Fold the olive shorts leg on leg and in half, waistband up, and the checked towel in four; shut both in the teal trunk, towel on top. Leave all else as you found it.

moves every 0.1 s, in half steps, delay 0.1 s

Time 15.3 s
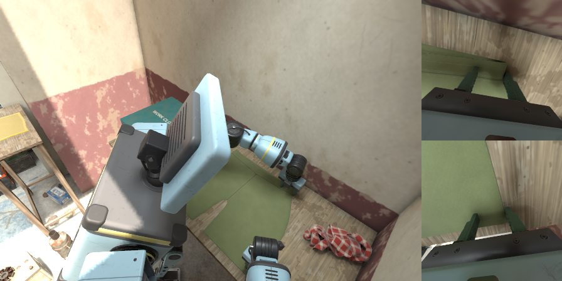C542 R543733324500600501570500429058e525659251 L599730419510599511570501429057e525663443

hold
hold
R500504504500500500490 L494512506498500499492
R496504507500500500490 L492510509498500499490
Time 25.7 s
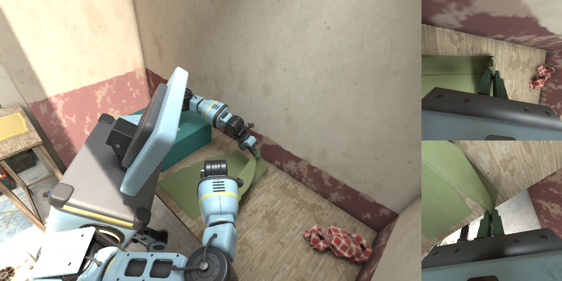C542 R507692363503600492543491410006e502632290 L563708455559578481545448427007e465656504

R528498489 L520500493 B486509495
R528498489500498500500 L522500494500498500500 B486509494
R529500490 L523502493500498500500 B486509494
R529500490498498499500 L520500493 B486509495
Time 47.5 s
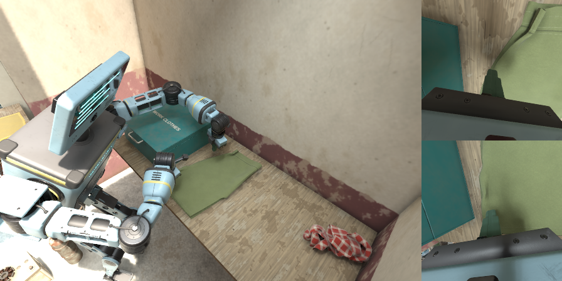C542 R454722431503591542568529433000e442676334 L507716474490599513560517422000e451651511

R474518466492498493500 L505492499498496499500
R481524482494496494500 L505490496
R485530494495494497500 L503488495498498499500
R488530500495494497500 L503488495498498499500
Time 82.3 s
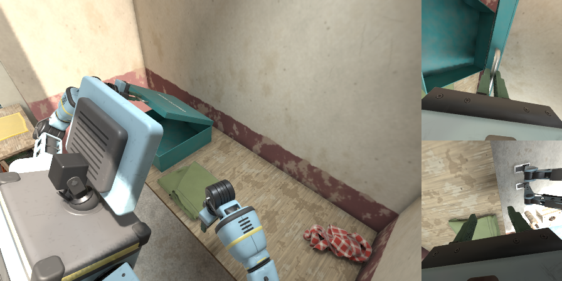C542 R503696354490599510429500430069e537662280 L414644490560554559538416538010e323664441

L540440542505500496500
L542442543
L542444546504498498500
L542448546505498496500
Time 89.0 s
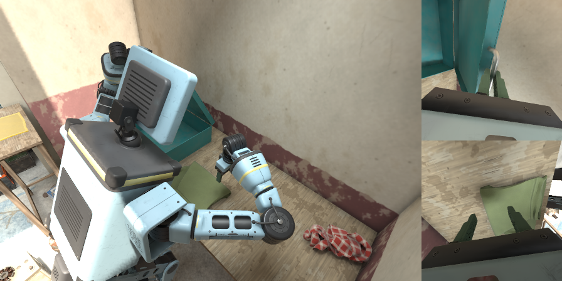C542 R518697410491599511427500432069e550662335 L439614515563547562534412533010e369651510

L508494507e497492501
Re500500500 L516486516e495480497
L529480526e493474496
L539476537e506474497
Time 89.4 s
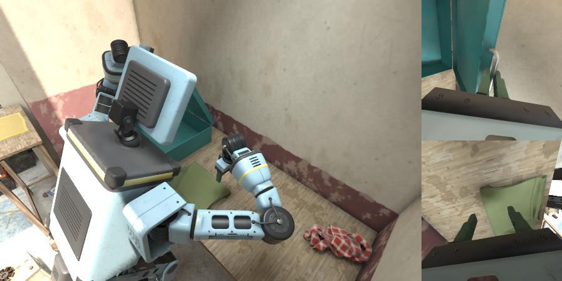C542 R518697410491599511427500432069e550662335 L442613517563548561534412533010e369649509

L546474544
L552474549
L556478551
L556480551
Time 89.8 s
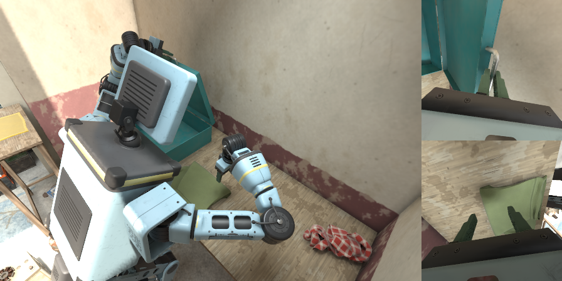C542 R518696410491599511427500432069e550662335 L452607527563548561534412533010e374644509

L556484551
L556486554
L556490554e539482493
L556494554501498498500e537486492
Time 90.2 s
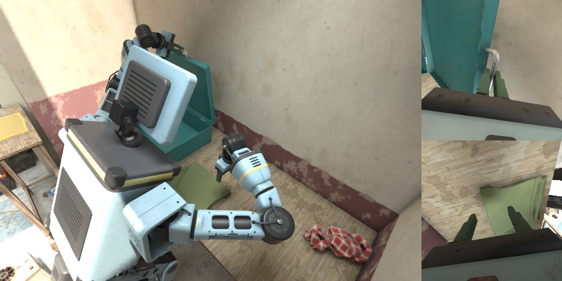C542 R518697410491599511427500432069e550662335 L464604539563548561534412533010e385641509

L552496549e547494491
L546500544
L540502538
L535502532
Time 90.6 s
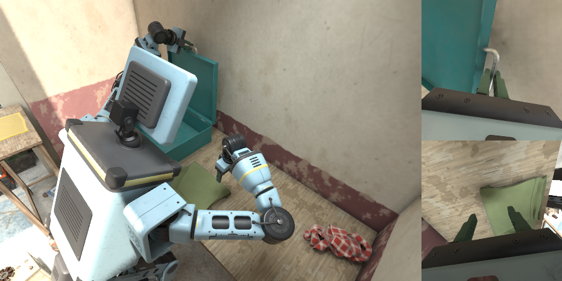C542 R518697410491599510427500432069e550662335 L474603549563547561534412533010e394639507

L529502526
L522502522
L518502517
L512502512
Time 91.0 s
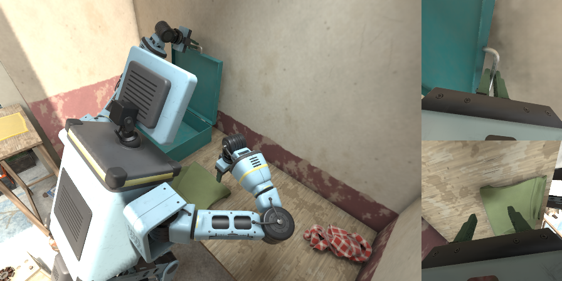C542 R518696410491599511427500432069e550662335 L481604555563547561534412533010e400638505

L506500506
hold
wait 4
L498500499
hold
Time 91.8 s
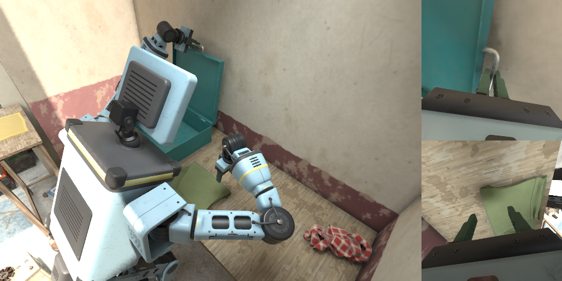C542 R518696410491599511427500432069e550662335 L482604557563547562534412533010e402637504

L498500499
hold
hold
L508502510
L516504516
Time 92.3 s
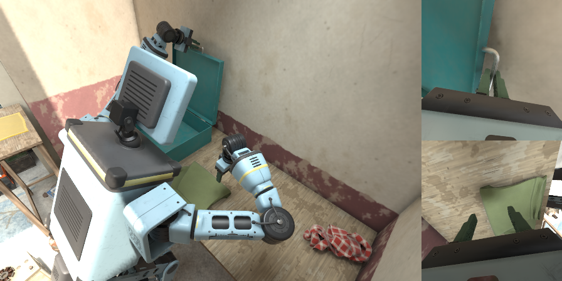C542 R518696410491599511427500432069e550662335 L482604557563547562534412533010e401637505

L513504513
hold
hold
hold
L508504510
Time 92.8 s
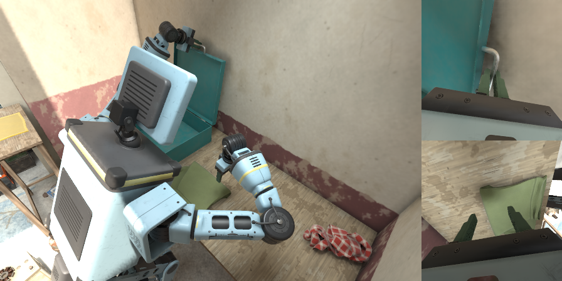C542 R518696410491599511427500432069e550662335 L484605559563547562534412533010e404637504

L518506517
L513504513
L504502505
hold
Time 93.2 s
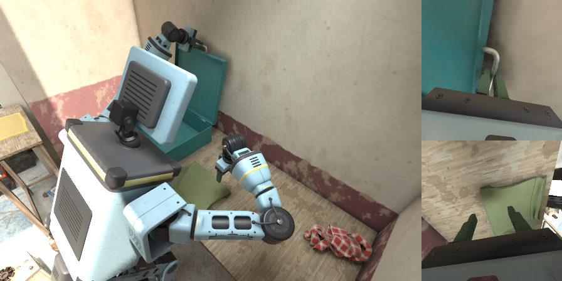C542 R518697410491599511427500432069e550662335 L487605562563547561534412533010e406636503

hold
L500498500500500500512
L502498501
hold
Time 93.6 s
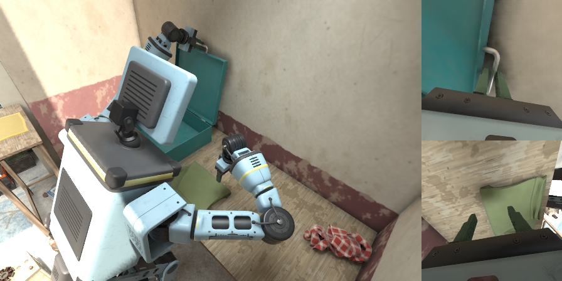C542 R518696410491599511427500432069e550662335 L487605562563547561534412533022e406636503

L498496499
L491490492
L480486483
L471480474
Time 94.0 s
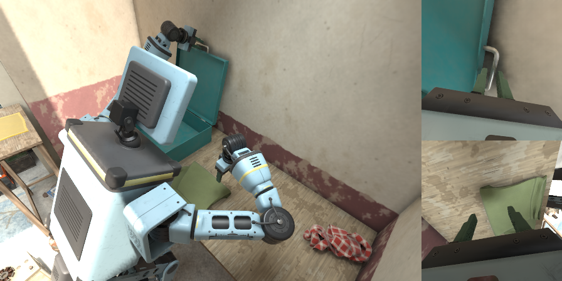C542 R518696410491599511427500432069e550662335 L486604561563547562534412533022e406635503

L469476470e473492507
L479484481e481492505
hold
hold
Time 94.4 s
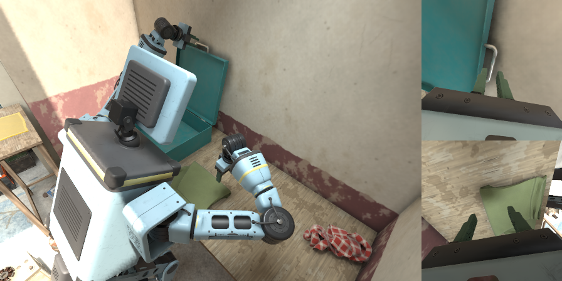C542 R518696410491599511427501432069e550661335 L480600555563547562533412533022e401634504

L502500501
hold
hold
L490512478493506508504
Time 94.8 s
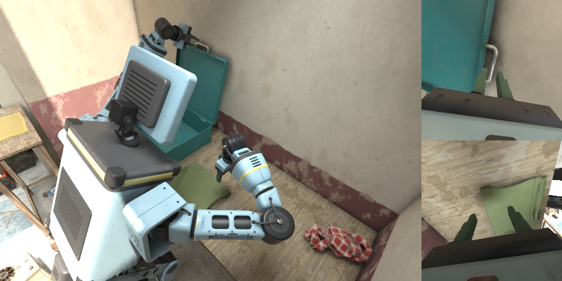C542 R518696410491599511427500432069e550661335 L481600556563547562534412533022e401635504

L480524456487512513507
L475528448485514517500
L478530447486516520503
L479532448486518520500
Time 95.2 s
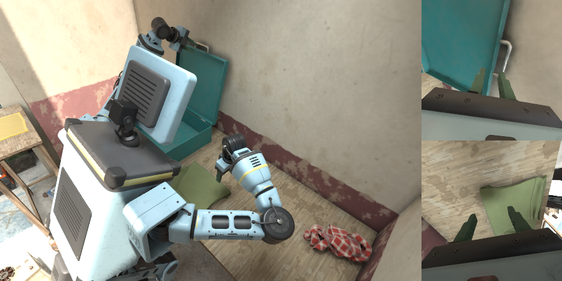C542 R518696410491599511427500432069e550661335 L477605546563558552545419537032e399635505

L481532449487518518503
L481532449487518518500
L483530450489520519503e495502501
L486530452490522517500e489498503
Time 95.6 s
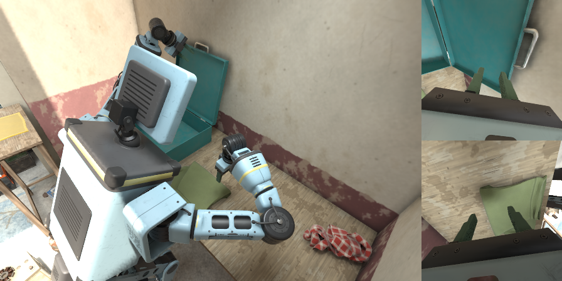C542 R518696410491599511427500432069e550661335 L473612535560571537561429537038e398637505

L489530452490522517500e480496502
L488532453493522517500e482494503
L491534455493522517505e485496502
L493532456493524517500e490494501
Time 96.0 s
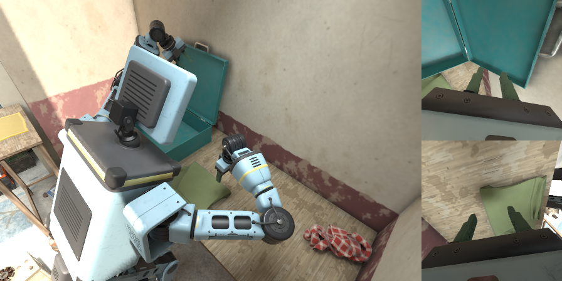C542 R518696410491599511427500432069e550662335 L471619525556580522575440529043e394637506

L496532456494526518503e491492499
L499536455496528519500e494492499
L499534455497528517500e498492499
L500534456497530517500e497492498
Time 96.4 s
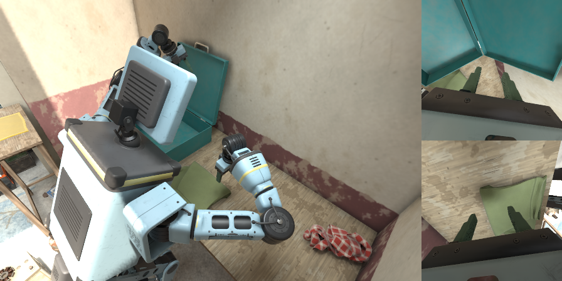C542 R518696410491599511427500432069e550662335 L470625516549587510585450517046e392635506

L501534459497530517504e499492497
L501528466498526515500e505488496
L502522473500520512500e500486496
L502518478500518507500e498482496
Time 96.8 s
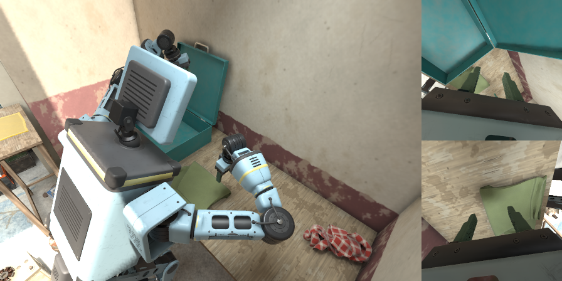C542 R518697410491599511427500432069e550662335 L471633507538593499593462497050e392633506

L502518478500516507500e498486496
L502518478502516508500e502492497
L503518479502518508504e506494497
L503518479500518507500e508498498
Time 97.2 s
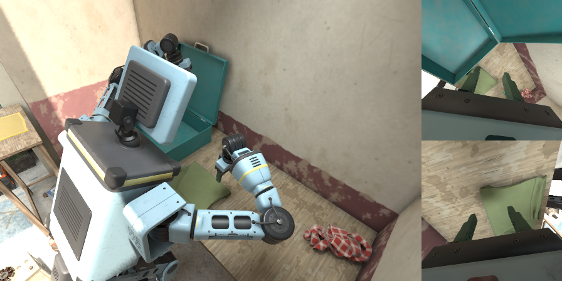C542 R518696410491599511427500432069e550662335 L471637502532595495594468485050e392631505

L503518479500518507500e513502498
L503518479502518508500e509496496
L503518479502518508500e501486494
L501518479503518506500
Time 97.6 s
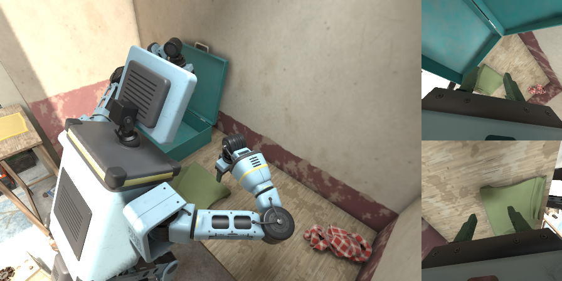C542 R518696410491599511427500432069e550662335 L472641497525596493592474472054e394630504

L502518480503518506503
L505518480501518505500
L505518480501518505500
L502518480501518505500
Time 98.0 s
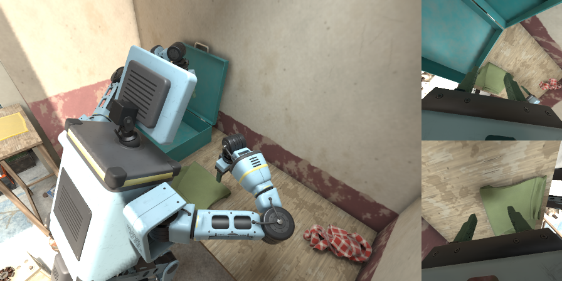C542 R518696410491599511427500432069e550662335 L473644493520598491589478460057e396629504

L503518479501518505500e506496497
L505524473504524505500e509496496
L506530466504532505503e515506498
R500504500 L507536465503534506500
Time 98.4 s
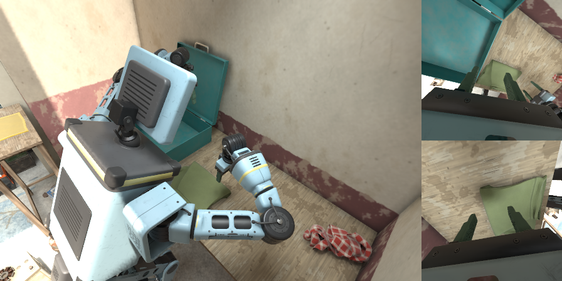C542 R518697410491599511427500432069e550661335 L474650487514599491581483444057e398629503

R501504503498500499500 L509534466502534504500
R501506503497500501500 L508534467502534501500
R501508503497500501500 L505534468502534501500
R501508503497498501500 L508534467502534501500
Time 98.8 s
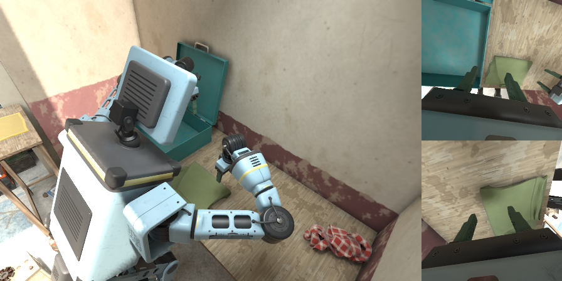C542 R518698410490599509427499432069e550662335 L476657480509599490564486424060e402633503

R500508504497498501500 L509532468502534501503
R500510504496500500500 L508532470502534501500
R501512503 L507532469500534500500
R500510504497500501500 L507534469499534502500e519510495
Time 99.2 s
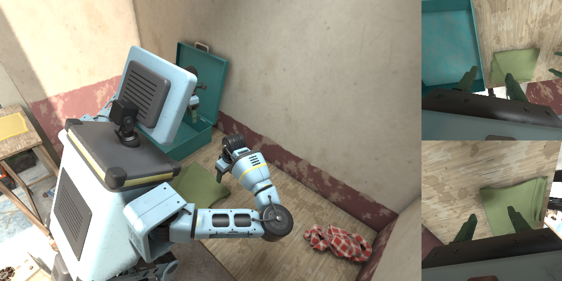C542 R518699411490599507427498431069e550663337 L478664474506599490545488411063e407637503

R500510504496500500500 L509532468500536500500
R501512505496498500500 L508532470500536500500
R501512505496498500500 L507532472502534501500
R500512504 L509532473502534501500
